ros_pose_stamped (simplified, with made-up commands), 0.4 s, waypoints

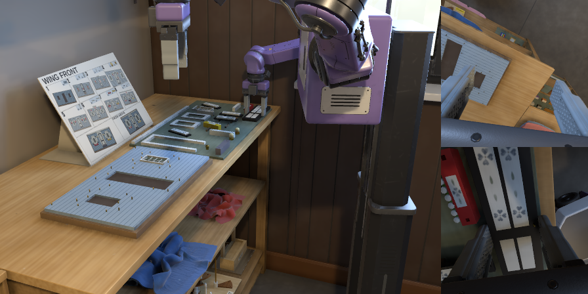R 253 -582 28, 0 0 -100, -96 29 0, 57. L 401 301 395, 0 0 -100, 0 100 0, 94. Base. Camera 235 1227 600, 8 -93 -37, -100 -8 -1
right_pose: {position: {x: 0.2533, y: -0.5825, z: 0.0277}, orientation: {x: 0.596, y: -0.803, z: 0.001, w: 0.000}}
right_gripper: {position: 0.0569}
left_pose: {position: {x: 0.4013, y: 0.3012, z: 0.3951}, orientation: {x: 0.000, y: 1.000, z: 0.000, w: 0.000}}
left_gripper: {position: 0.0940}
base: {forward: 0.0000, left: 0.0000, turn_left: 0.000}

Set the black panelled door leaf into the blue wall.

right_pose: {position: {x: 0.2585, y: -0.5701, z: 0.0625}, orientation: {x: 0.597, y: -0.802, z: 0.001, w: 0.000}}
right_gripper: {position: 0.0470}
left_pose: {position: {x: 0.4013, y: 0.3012, z: 0.3950}, orientation: {x: 0.000, y: 1.000, z: 0.000, w: 0.000}}
base: {forward: 0.0001, left: 0.0000, turn_left: 0.000}
